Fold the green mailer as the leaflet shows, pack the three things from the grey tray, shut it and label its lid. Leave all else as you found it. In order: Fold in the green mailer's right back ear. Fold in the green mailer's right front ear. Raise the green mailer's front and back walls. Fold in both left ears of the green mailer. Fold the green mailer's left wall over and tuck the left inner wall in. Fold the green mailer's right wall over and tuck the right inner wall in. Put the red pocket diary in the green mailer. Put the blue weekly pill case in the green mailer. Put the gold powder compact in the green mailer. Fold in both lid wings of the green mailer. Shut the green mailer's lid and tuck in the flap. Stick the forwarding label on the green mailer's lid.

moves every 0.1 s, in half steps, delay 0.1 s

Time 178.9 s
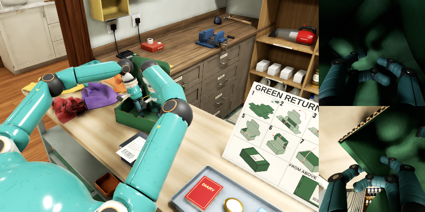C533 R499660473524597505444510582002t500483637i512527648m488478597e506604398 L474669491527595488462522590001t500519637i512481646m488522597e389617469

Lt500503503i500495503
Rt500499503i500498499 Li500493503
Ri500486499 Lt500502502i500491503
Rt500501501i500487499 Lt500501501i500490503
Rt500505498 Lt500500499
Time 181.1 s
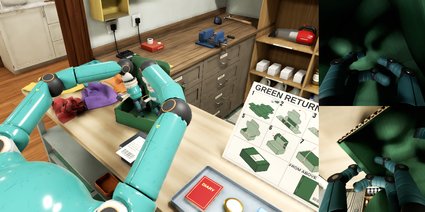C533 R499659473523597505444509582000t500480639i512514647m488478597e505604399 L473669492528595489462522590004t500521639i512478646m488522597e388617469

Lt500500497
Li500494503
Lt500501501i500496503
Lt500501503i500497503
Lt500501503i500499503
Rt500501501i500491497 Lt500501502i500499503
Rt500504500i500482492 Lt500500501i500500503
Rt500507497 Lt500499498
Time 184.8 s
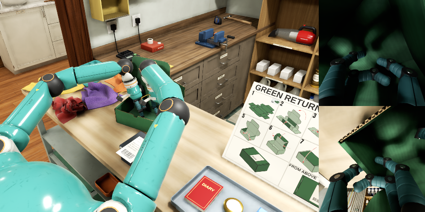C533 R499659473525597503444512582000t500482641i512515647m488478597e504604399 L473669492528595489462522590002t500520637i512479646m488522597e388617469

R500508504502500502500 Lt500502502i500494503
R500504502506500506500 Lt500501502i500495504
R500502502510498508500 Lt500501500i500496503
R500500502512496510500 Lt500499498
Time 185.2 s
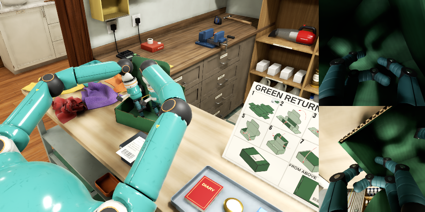C533 R499659473523597506443509582000t500482641i512515647m488478597e506603398 L473669492528595489462522590004t500521639i512479646m488522597e388617469

R500498504512496510500t500499498 Lt500500497i500496503
R498496504512498508500t500498497 Lt500499498
R498496502510498506500t500496498 Lt500501501i500496503
Rt500500497i500487493 Lt500501503
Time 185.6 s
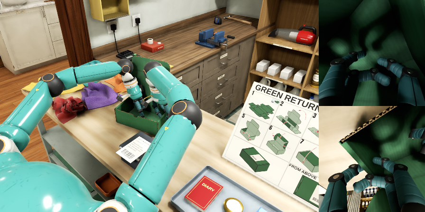C533 R498659473516598515441497581000t500479640i512509645m488478597e512603393 L473669492528595488462522590003t500521637i512479646m488522597e388617469

Rt500505496i500488493 Li500497503
Rt500511495i500487493 Lt500501502i500498503
R504500502 Lt500500501
Ri500487493 Lt500499498
Rt500506498i500491496 Lt500499497
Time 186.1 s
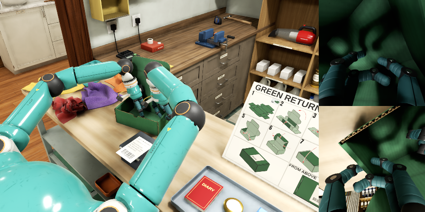C533 R498658473514597517441495580000t500478638i512506643m488478597e514603392 L473669492528595489462522590004t500521639i512479646m488522597e388617469

Rt500496501i500511500
Rt500493502 Lt500501501
Rt500492502i500511501 Lt500502503i500497503
Rt500496501i500514502 Li500496503
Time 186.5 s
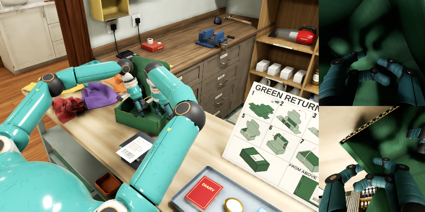C533 R498658473515597517441495580004t500475639i512513643m488478597e514602392 L473669492528595488462522590003t500521637i512480646m488522597e389617469

Rt500501501i500517503 Lt500501502i500495503
Rt500503500i500519503 Li500494503
Ri500516502 Lt500499498
Ri500506502 Lt500499497i500494503
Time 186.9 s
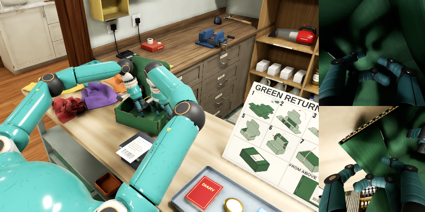C533 R498658473515597517441495580015t500473641i512531646m488478597e514602392 L473669492528595489462522590004t500521639i512479646m488522597e388617469

Rt500501500i500494501 Li500494503
Lt500500501
Lt500501502
Rt500503497 Lt500502503i500495503
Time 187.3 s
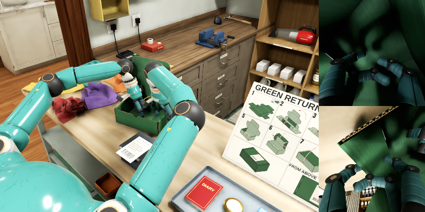C533 R498658473515597517441495580016t500474641i512535648m488478597e514602392 L473669492528595489462522590003t500520637i512479646m488522597e388617469

Rt500501497
Rt500499498 Li500496503
Lt500500499i500497503
R502496500 Lt500498497
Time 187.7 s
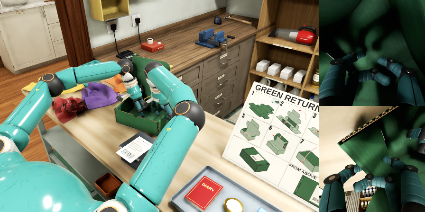C533 R498658473515597517441495580015t500474638i512533648m488478597e514602392 L473669492528595489462522590004t500521639i512479646m488522597e388617469

R504470500502496502500 Lt500499497i500498503
R508446498506486506500 Lt500500499
R516440490514466514500t500501499e540480456 Lt500502502
R524446484520446522500 Lt500502503
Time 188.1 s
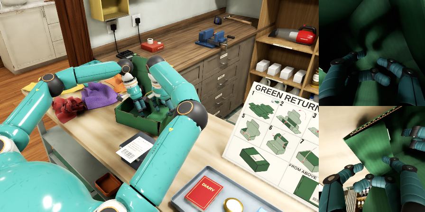C533 R499650472510597521435490575015t500473638i512531648m488478597e515601390 L473669492528595488462522590003t500521637i512479646m488522597e389617469

R530448482524438524500 Lt500501503
R528458486524442524500 Lt500501502
R518476494514464514500 Lt500499500i500496503
R506494500504488504500 Lt500498498i500496503
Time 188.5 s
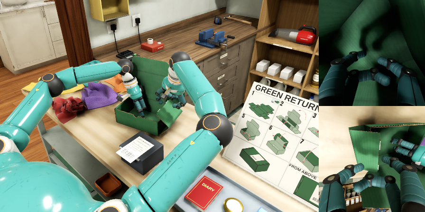C533 R504640469482591536414467540014t500474637i512531648m488478597e529602377 L473669492528595489462522590004t500522639i512479646m488522597e388617469

Lt500498497i500495503
Lt500499498i500494503
Lt500501501
Lt500502503
R502504502 Lt500502503
Lt500502502
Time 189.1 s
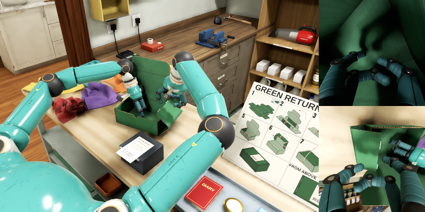C533 R504639469481591537414467538014t500474637i512531648m488478597e530603377 L473669492528595489462522590004t500521639i512479646m488522597e388617469

Lt500501500
Lt500500498i500495503
Lt500500497i500496503
Rt500496502i500496499m500501505 Lt500499498
Rt500474508m500539546 Lt500501501i500497503
Rt500477508i500496499m500547549 Lt500501503
Rt500482504 Lt500501503
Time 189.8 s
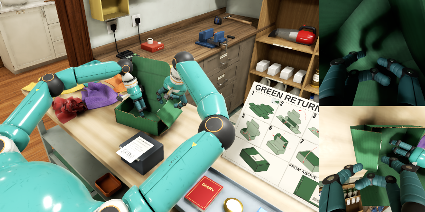C533 R504639469481591537414467538022t500467641i512528647m488482612e530603376 L473669492528595489462522590004t500521637i512479646m488522597e388617469

Rt500492501 Lt500501502
Rt500494500 Lt500500501
Rt500498500m500503500 Lt500499498
Rt500509500 Lt500499497
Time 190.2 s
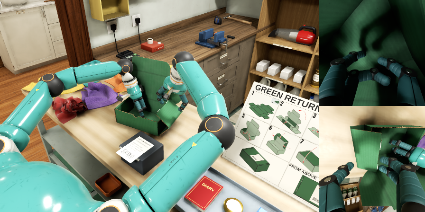C533 R504639469481591537414467538061t500447646i512526647m488525647e530603376 L473669492528595489462522590004t500521639i512479646m488522597e388617469

Rt500515500
Rt500514500 Lt500501500
Rt500511499 Lt500501502
Rt500512500 Lt500502503i500496503
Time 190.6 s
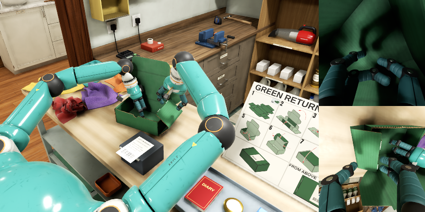C533 R504639469481591537414467538050t500459646i512526647m488526647e530603376 L473669492528595489462522590003t500521637i512479646m488522597e388617469

Rt500502500m500499500
Rt500507498i500493498m500494498 Lt500501502
Rt500505500i500500499m500501500 Lt500499500i500495503
Rt500507499i500497499m500497499 Lt500498498
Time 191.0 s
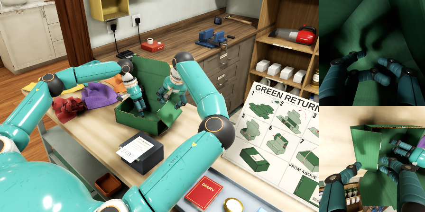C533 R504639469481591537414467538040t500467645i512525646m488524646e530603376 L473669492528595489462522590004t500522639i512479646m488522597e388617469

Rt500512497i500493498m500493498 Lt500498497
Rt500501500i500500501m500500501 Lt500499498
Ri500504501m500505501 Lt500501501
Rt500495502 Lt500502503
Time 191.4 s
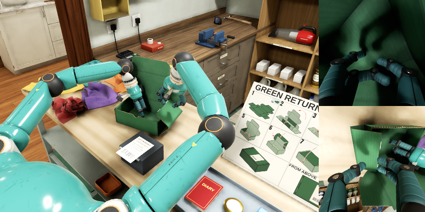C533 R504639469481591537414467538025t500478643i512520645m488520645e530603376 L473669492528595489462522590002t500520637i512479646m488522597e388617469

Lt500502503
Lt500502502
R508510504500496520500 Lt500501500
R514520506500494550500 Lt500500498
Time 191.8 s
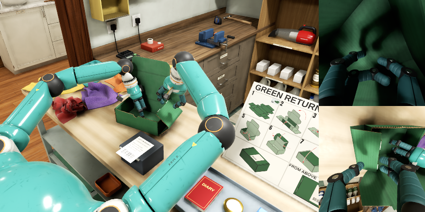C533 R504639469481591537414467538036t500473645i512525646m488526646e530603376 L473669492528595489462522590004t500521639i512479646m488522597e388617469

R524528506504492568500e538574488 Lt500500497
R528530504510490572500e538584484 Lt500499498
R538540496514492554500e536578476 Lt500500501
R552558484516496522500e536556458 Lt500501503
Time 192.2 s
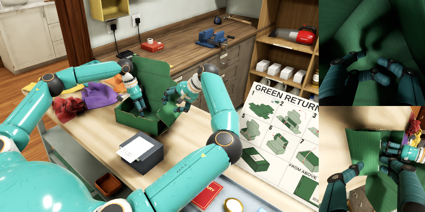C533 R507644469443573537434432531036t500473645i512525646m488526646e537617375 L473669492528595489462522590004t500521637i512479646m488522597e388617469

R536556486516498504500
R502548500510500500500 Lt500501502i500496503
R474532518506500496500 Lt500500501
R460512526506500490500 Lt500499498
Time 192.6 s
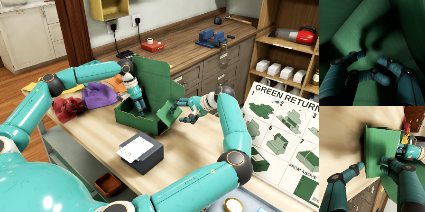C533 R513654467436563543440423523036t500473645i512525646m488526646e543627368 L473669492527595489462522590004t500522639i512479646m488522597e388617469

R460502524504504480500 Lt500499497
R462500520496508468500 Lt500500497i500497503
R468496518492508464500 Lt500501500
R468494520494506468500e472448528 Lt500501503i500497503
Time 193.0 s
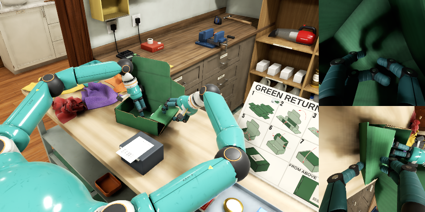C533 R505655471446571546430432523037t500472645i512527646m488526646e541623371 L473669492527595489462522590003t500520637i512479646m488522597e389617469

R476500514492506472500t500501500 Lt500501503
R484512506488508472500 Lt500501502i500496503
R490526500486508476500 Lt500501501
R492530496490506482500 Lt500500499i500495503
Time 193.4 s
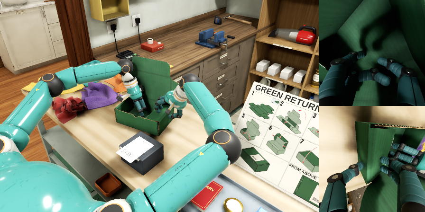C533 R500656474466584543418451531037t500472646i512526646m488526646e535614376 L473669492528595489462522590004t500522639i512479646m488522597e389617469

R494532496490504482500 Lt500498497
R494532500486506474500t500501500 Lt500499497
R494530504482510466500 Lt500499500
R494528506480512462500 Lt500502502
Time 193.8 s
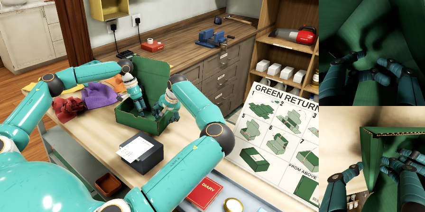C533 R498662473482591536413468538037t500473646i512527646m488526646e531611380 L473669492527595489462522590003t500520637i512479646m488522597e388617469

R498520506484508472500i500498501e452478540 Lt500502503
R500510504492504486500
R502502502 Lt500501502i500496503
Rt500499500i500498500 Lt500499500i500497503
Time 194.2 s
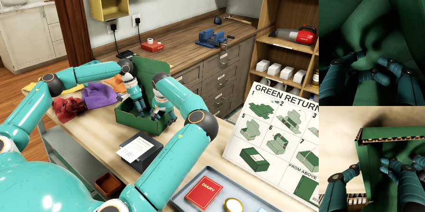C533 R497666473502596526412490545036t500473646i512527647m488526646e522607388 L473669492528595488462522590004t500522639i512479646m488522597e389617469

Rt500501500i500497499 Lt500498498
R502502502t500505500i500498499m500496500 Lt500499497i500498503
R504502502 Lt500499498
R506502500498500498500t500505500m500496501 Lt500501501
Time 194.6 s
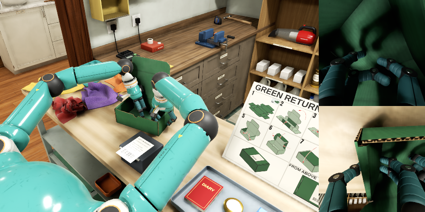C533 R498666473502596526412490546033t500476646i512527647m488525646e522607388 L473669492528595489462522590003t500520637i512479646m488522597e388617469

R506502500t500499500m500496501 Lt500502503
R506500502t500507498i500494499m500495499 Lt500502503
R506500500t500517493i500485496m500487495 Li500496503
R506502500500502498500t500526488i500478493m500480492
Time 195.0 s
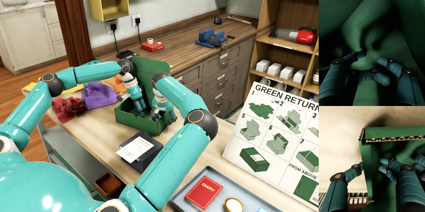C533 R498666473503597525411491546026t500480645i512524647m488522647e522607388 L473669492528595488462522590004t500521639i512479646m488522597e389617469

R506502500t500523488i500481493m500482493 Lt500499498i500495503
R506500500t500524488i500479492m500480492 Lt500500497
R506500500498500498500t500523489 Lt500499497
R506498500i500481493m500482493 Lt500501501
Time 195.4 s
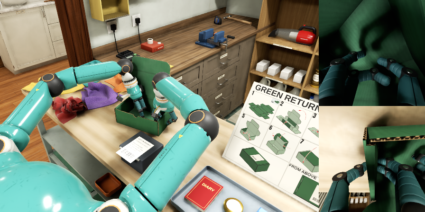C533 R499666472504597525412492546014t500486643i512518645m488516645e523607387 L473669492528595489462522590004t500521637i512479646m488522597e388617469

Rt500521489i500484494m500484494 Lt500501503
R500496502t500520490i500489497m500487496
Lt500501502
R500496502i500487496m500486495 Lt500501500
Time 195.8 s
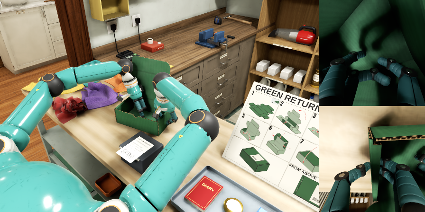C533 R500666472505597525412493546004t500491642i512512644m488511644e523607387 L473669492527595488462522590004t500521639i512479646m488522597e389617469

Rt500521489i500486495m500484494 Lt500499498
R500500502498500498500 Lt500499497
R500502504498502496500t500522487i500485493m500484493 Li500496503
R498506504496502494500 Lt500501501
R498510504496502494500 Lt500502503
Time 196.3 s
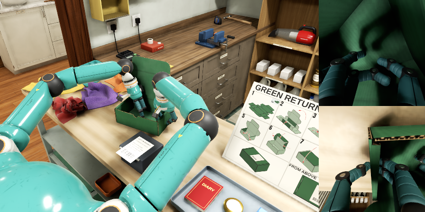C533 R500666472507597524412494547004t500490643i512511645m488511645e522606388 L473669492527595489462522590003t500520636i512479646m488522597e388617469

R498512504496502494500
R498514504496502494500 Lt500501502
R498518504496502494500 Lt500500501
R498520506494502494500 Lt500498499
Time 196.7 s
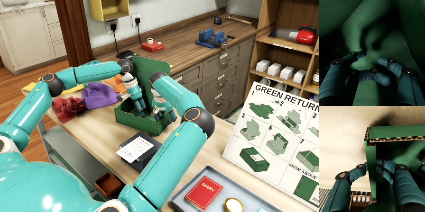C533 R500666472511597522412499548004t500490643i512511644m488511644e520606389 L473669492528595489462522590004t500522639i512479646m488522597e389617469

R498522506 Lt500497497i500495503
Rt500523487i500487495m500485494 Lt500498497
Lt500501500i500494503
Lt500502502i500493503
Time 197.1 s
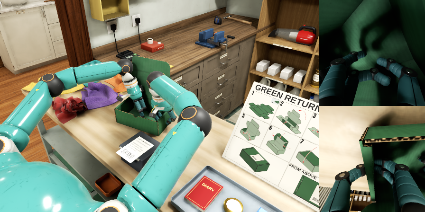C533 R500666472514597520413503549003t500490643i512510644m488510644e518606391 L474669492528595489462522590003t500520637i512480646m488522597e389617469

Lt500502503
R500522504498500500500 Lt500502502
Lt500501502
Lt500501500
R500516504 L500520502t500499498
R500508504 L500512502t500501497i500495503
R506506500 L508508498t500500498
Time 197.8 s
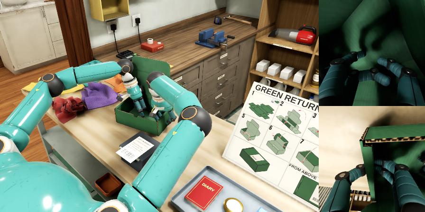C533 R500666472514597520413503549004t500490643i512510644m488510644e518606391 L473669492527596489461521590004t500521638i512479646m488522597e389617469

R518504492 L520508490t500501501
R532506484 L534508482t500501503i500495503
R542506480 L542508478i500494503
R542506480e522496478 L542508478t500501502
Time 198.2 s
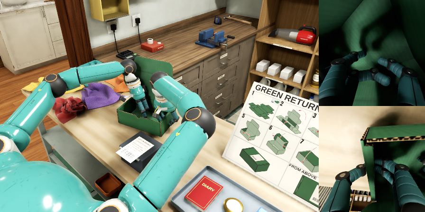C533 R504666470514597520413503548004t500490643i512511644m488511645e521606389 L478669490527596489461521590005t500522639i512480647m488522597e392617468

R538506480 L536508480i500493502
R526508486 L526512486502500500500i500492501
R514514494 L514518494t500499500i500491500
L506520498t500497497
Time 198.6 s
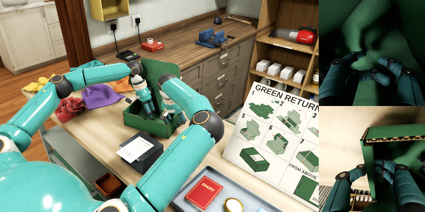C533 R510666467514597520413502548004t500491643i512511644m488511645e525605384 L484669486527596489462521590005t500522640i512478647m488522597e398617467

Lt500499497
R504514500 Lt500500497i500495502
Lt500501500i500498503
Rm500485494 Lt500501502i500502503
R502514502498500500500t500511495i500493498m500493498 Lt500501503i500505503
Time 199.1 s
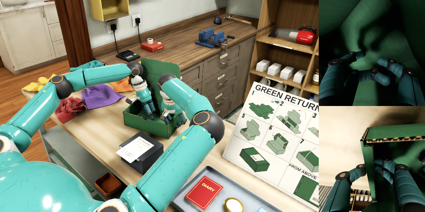C533 R510666466514597521413502548004t500491643i512511644m488511645e525605384 L484669486527596489462521590004t500521636i512478645m488522597e398618467

R500510504500498504500t500499500i500500501m500500501 Lt500501503i500506503
R498508504502496508500t500498500i500502500m500501500 Lt500501502
R498506506502496508500t500498500i500503500m500503500 Li500501503
R496502506502498506500t500497500i500504500m500504500 Lt500499498i500497502
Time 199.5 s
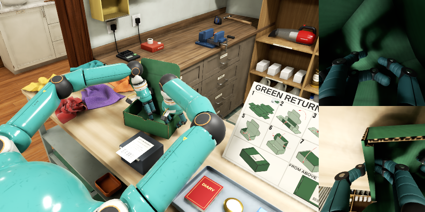C533 R510666467511597522412499547007t500488644i512512645m488512645e526606383 L484669485527596489462521590003t500522640i512482647m488522597e398617467

R494496506504498506500t500492501i500508501m500508501 Lt500499497i500494502
R494494506502498506500t500490501i500507501m500508501 Lt500499498i500491501
R496494504502498504500t500490501i500506501 Lt500500501i500490501
R500496502502500502500m500504501 Lt500501502i500489501
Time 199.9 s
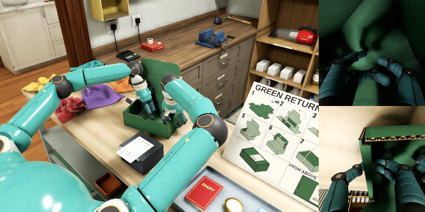C533 R509666467506597524411495546022t500480645i512519645m488519646e527607382 L484669486527596489462521590004t500521638i512480646m488522597e398617467

Rt500499500 Lt500501502i500490502
R502500502i500502501 Lt500501501i500491503
Rt500502500 Lt500501499i500495503
Lt500500497i500499503
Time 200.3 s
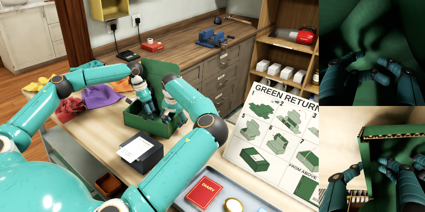C533 R508665468506597525411493546030t500475645i512522646m488522647e528606382 L484669486527596489462521590004t500520638i512477645m488522597e398618467

Lt500501497i500503503
Lt500501501i500505503
R500502500 Lt500501503i500505503
Lt500501503i500502503
